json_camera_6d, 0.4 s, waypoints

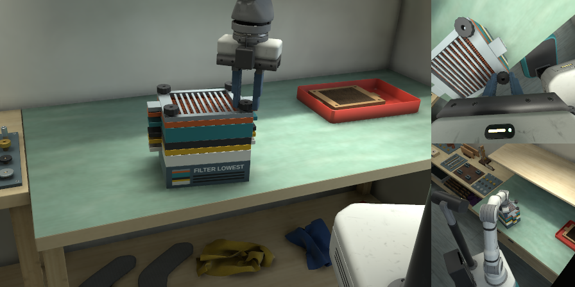R 58 -80 901, -3 90 44, 96 15 -24, 26. Camera 1302, 3 -89 -45
{"arm": {"position": [0.058, -0.080, 0.901], "rotation": [0.283, -0.413, 0.866, 0.959, 0.152, -0.241], "gripper": 0.026}}

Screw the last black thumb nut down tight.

{"arm": {"position": [0.058, -0.079, 0.900], "rotation": [0.939, -0.128, 0.320, 0.343, 0.425, -0.838], "gripper": 0.018}}
